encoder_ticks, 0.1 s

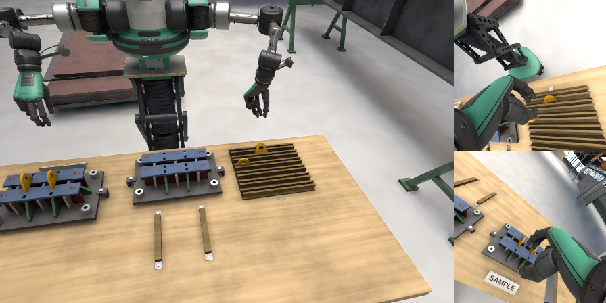R joints 89 84 -82 121 70 -66 40, 459 -322 270, 0 0 -100, 100 1 0, 52, tips 15 13 124, 24 80 125, 6 80 125, -10 40 66, -21 39 60. L joints 98 73 -100 96 100 -93 -135, 430 400 195, 42 15 -90, 82 35 44, 20, tips 15 -29 125, 24 -64 125, 6 -64 125, -10 -40 66, -21 -40 59. Torso joints 374. Base. Camera 1248 78 794, -71 17 -68, 19 98 4
3066,3008,1113,3424,2841,1300,2505,52,15,13,124,24,80,125,6,80,125,-10,40,66,-21,39,60,3158,2883,913,3144,3183,993,515,20,15,-29,125,24,-64,125,6,-64,125,-10,-40,66,-21,-40,59,374,0,0,2048

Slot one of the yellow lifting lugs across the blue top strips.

3066,3008,1113,3425,2841,1299,2505,52,15,13,124,24,80,125,6,80,125,-10,40,65,-21,39,60,3151,2908,916,3176,3149,998,414,19,15,-29,125,24,-63,125,6,-63,125,-10,-40,66,-21,-40,59,374,0,0,2048
